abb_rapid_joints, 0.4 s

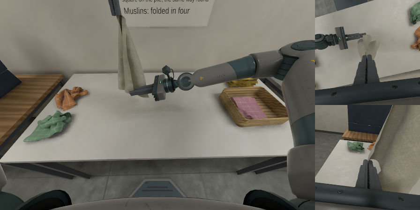R joints 99 31 -113 118 -54 -2 -39, 532 122 214, 9 95 -31, 100 -9 0, 2. L joints 134 21 -101 71 127 -108 -133, 589 133 514, 0 0 -100, 8 100 0, 2. Torso joints 653. Base. Head 0 49. Camera 134 0 575, 66 0 -75, 0 -100 0
T_ROB_R: MoveAbsJ [98.7,31.1,-113.2,118.3,-53.7,-2.2,-38.6], vmax, fine, tool0;
T_ROB_R: g_MoveTo 1.7;
T_ROB_L: MoveAbsJ [133.9,21.2,-100.6,71.0,127.2,-108.4,-132.5], vmax, fine, tool0;
T_ROB_L: g_MoveTo 1.9;
Set_torso [653.2];
Set_base [0.0,0.0,0.0];
Set_head [0.0,48.7];

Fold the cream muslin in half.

T_ROB_R: MoveAbsJ [98.8,31.0,-113.4,118.4,-53.6,-2.5,-38.6], vmax, fine, tool0;
T_ROB_R: g_MoveTo 0.0;
T_ROB_L: g_MoveTo 0.0;
Set_base [0.0,0.1,0.0];
Set_head [0.0,48.6];
